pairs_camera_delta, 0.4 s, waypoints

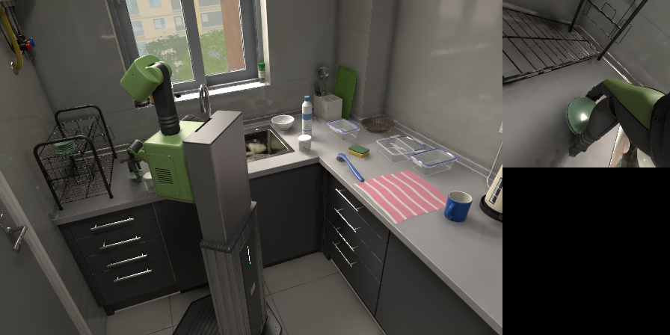R -607 43 1727, 8 86 51, -58 -38 72, 96, tips 15 -9 124, 24 102 125, 6 102 125, -10 40 66. Base. Camera 1710, -8 -86 -51

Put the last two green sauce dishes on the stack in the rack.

position x=+0 y=+0 z=+0 rotation rx=-0.1 ry=+0.0 rz=-0.1 grip=-36 thumb thumb_x=+0 thumb_y=+17 thumb_z=+1 index index_x=+0 index_y=-9 index_z=+0 middle middle_x=+0 middle_y=-17 middle_z=+0 ring ring_x=+0 ring_y=+0 ring_z=+0 | base forward=+0 left=+0 turn_left=+0.0
